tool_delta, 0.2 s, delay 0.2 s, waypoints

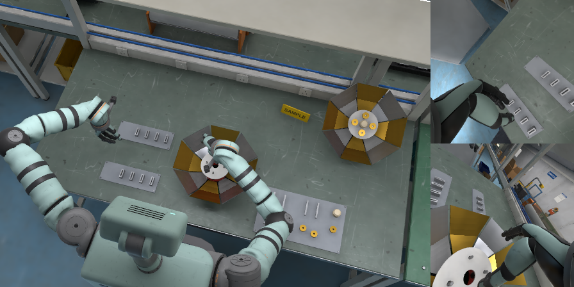R -41 1552 670, 1 100 3, -49 -2 87, 81, tips 13 -10 103, 20 89 104, 5 90 105. L -384 1502 698, 57 80 -17, 81 -59 -7, 16, tips 13 -25 105, 20 -54 105, 6 -54 106. Base. Camera 1718, -1 91 41, 100 1 0

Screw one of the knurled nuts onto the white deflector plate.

R484468500499501499487t499515502i500491501m500490500 L499500500499500501499t499500500i500501500m500500500 B500501501
